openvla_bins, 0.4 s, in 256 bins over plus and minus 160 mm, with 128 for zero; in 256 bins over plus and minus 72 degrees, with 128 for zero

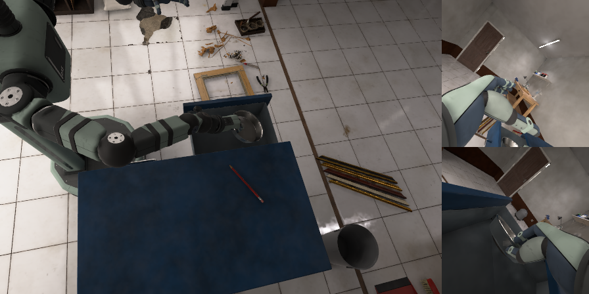R 47 -76 1024, 15 30 94, 92 -40 -2, 0, tips 14 35 103, 18 44 106, 6 45 105, -10 49 101. L -154 -452 823, 57 74 -37, -82 54 -19, 81, tips 13 10 103, 18 -89 104, 3 -89 105, -11 -90 102. Camera 1727, 10 -39 -91

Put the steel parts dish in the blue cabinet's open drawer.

124 146 170 127 125 129 0 128 128 128 128 128 128 128 128 128 128 128 128 128 128 128 128 128 128 255 128 128 128 128 128 128 128 128 128 128 128 128
